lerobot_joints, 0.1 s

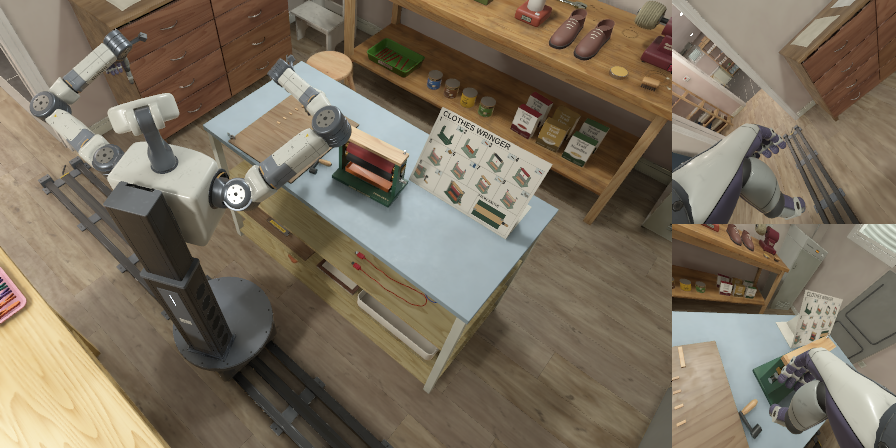R joints 128 44 -117 103 84 -105 127, 544 -303 1105, 8 1 -100, 23 -97 1, 32, tips 15 23 124, 21 70 125, 4 70 125, -12 71 122, -27 73 109. L joints 103 69 -80 101 59 -110 81, 525 475 1115, -1 2 -100, -47 -88 -1, 74, tips 15 -2 124, 21 -91 125, 4 -91 125, -12 -91 122, -28 -93 108. Torso joints 658. Base. Camera -733 -769 2293, 56 17 -81, 29 -96 0
{"right_j1.pos": 128.4, "right_j2.pos": 44.1, "right_j3.pos": -116.8, "right_j4.pos": 103.3, "right_j5.pos": 83.7, "right_j6.pos": -105.4, "right_j7.pos": 126.6, "right_grip.pos": 33, "right_thumb_x.pos": 14.8, "right_thumb_y.pos": 23.5, "right_thumb_z.pos": 124.4, "right_index_x.pos": 21.1, "right_index_y.pos": 69.9, "right_index_z.pos": 125.2, "right_middle_x.pos": 4.3, "right_middle_y.pos": 70.3, "right_middle_z.pos": 124.8, "right_ring_x.pos": -12.0, "right_ring_y.pos": 71.1, "right_ring_z.pos": 122.0, "right_little_x.pos": -27.4, "right_little_y.pos": 72.6, "right_little_z.pos": 109.4, "left_j1.pos": 103.2, "left_j2.pos": 69.2, "left_j3.pos": -80.4, "left_j4.pos": 100.9, "left_j5.pos": 58.8, "left_j6.pos": -110.2, "left_j7.pos": 80.5, "left_grip.pos": 77, "left_thumb_x.pos": 14.7, "left_thumb_y.pos": -2.3, "left_thumb_z.pos": 124.2, "left_index_x.pos": 20.6, "left_index_y.pos": -91.1, "left_index_z.pos": 125.1, "left_middle_x.pos": 3.5, "left_middle_y.pos": -91.2, "left_middle_z.pos": 124.9, "left_ring_x.pos": -12.1, "left_ring_y.pos": -91.0, "left_ring_z.pos": 121.8, "left_little_x.pos": -28.1, "left_little_y.pos": -92.6, "left_little_z.pos": 108.1, "t1.pos": 658.1, "forward.pos": 0.0, "left.pos": 0.0, "turn_left.pos": 0.0}

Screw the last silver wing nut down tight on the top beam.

{"right_j1.pos": 125.1, "right_j2.pos": 37.3, "right_j3.pos": -114.3, "right_j4.pos": 105.0, "right_j5.pos": 84.3, "right_j6.pos": -102.0, "right_j7.pos": 127.0, "right_grip.pos": 33, "right_thumb_x.pos": 14.3, "right_thumb_y.pos": 23.4, "right_thumb_z.pos": 124.1, "right_index_x.pos": 21.1, "right_index_y.pos": 70.0, "right_index_z.pos": 125.2, "right_middle_x.pos": 4.4, "right_middle_y.pos": 70.4, "right_middle_z.pos": 124.8, "right_ring_x.pos": -12.0, "right_ring_y.pos": 70.1, "right_ring_z.pos": 122.0, "right_little_x.pos": -27.3, "right_little_y.pos": 72.8, "right_little_z.pos": 109.4, "left_j1.pos": 103.2, "left_j2.pos": 69.2, "left_j3.pos": -80.4, "left_j4.pos": 101.0, "left_j5.pos": 58.8, "left_j6.pos": -110.1, "left_j7.pos": 80.6, "left_grip.pos": 77, "left_thumb_x.pos": 14.9, "left_thumb_y.pos": -2.2, "left_thumb_z.pos": 124.3, "left_index_x.pos": 20.5, "left_index_y.pos": -91.3, "left_index_z.pos": 125.1, "left_middle_x.pos": 3.5, "left_middle_y.pos": -91.4, "left_middle_z.pos": 124.9, "left_ring_x.pos": -12.1, "left_ring_y.pos": -91.1, "left_ring_z.pos": 121.1, "left_little_x.pos": -28.0, "left_little_y.pos": -92.6, "left_little_z.pos": 108.2, "t1.pos": 658.6, "forward.pos": 0.0, "left.pos": 0.0, "turn_left.pos": 0.0}
